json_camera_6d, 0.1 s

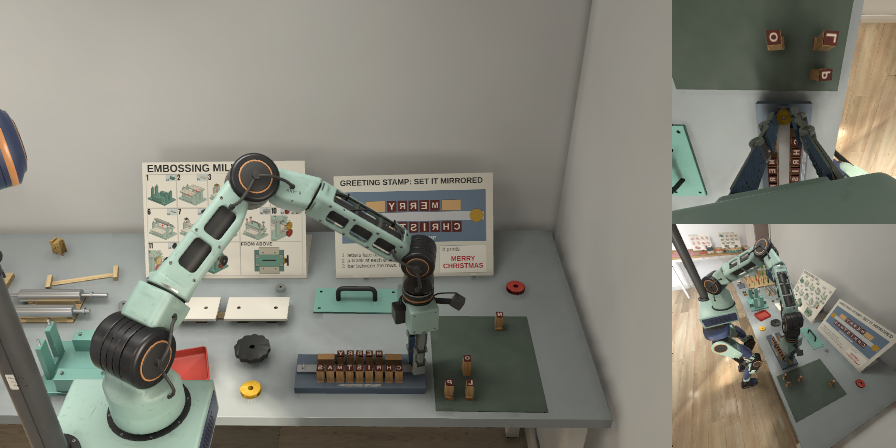R 172 292 1596, 4 82 58, 22 55 -80, 23. Base. Camera 2015, -4 -82 -58
{"arm": {"position": [0.172, 0.292, 1.596], "rotation": [0.975, -0.161, 0.155, 0.219, 0.555, -0.803], "gripper": 0.023}, "base": [0.000, 0.000, 0.000]}

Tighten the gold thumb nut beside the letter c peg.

{"arm": {"position": [0.173, 0.293, 1.596], "rotation": [0.999, -0.037, -0.023, 0.003, 0.576, -0.817], "gripper": 0.012}, "base": [0.000, 0.000, 0.000]}
